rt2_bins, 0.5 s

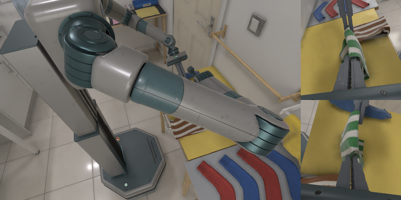R 488 -26 904, 13 49 -86, 99 -1 14, 4. L 494 91 900, 8 -78 -62, -99 1 -14, 3. Base. Camera 132 -585 1641, 12 63 -77, 95 -30 -9

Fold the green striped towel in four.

0 88 128 97 128 94 129 255 88 128 99 127 94 128 243 128 128 128
